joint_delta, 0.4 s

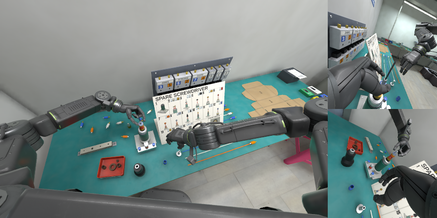R joints 82 40 -118 133 30 -45 56, 343 -27 166, 0 0 -100, 50 87 0, 31, tips 13 18 105, 20 61 105, 5 61 105, -8 34 56, -18 33 50. L joints 51 53 -73 84 142 -64 -27, 429 142 205, -67 -58 -47, -65 76 0, 14, tips 13 -21 104, 13 -58 106, 5 -36 62, -8 -35 54, -18 -33 49. Torso joints 788. Base. Head 4 52. Camera 129 6 701, 61 5 -79, 8 -100 0

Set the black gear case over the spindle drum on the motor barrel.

R500500500500499500500499t500500500i500500500m500500500l500500500 L553518504502439495514502t500502500i500499500m500500500r500501501l500500501 B500500500
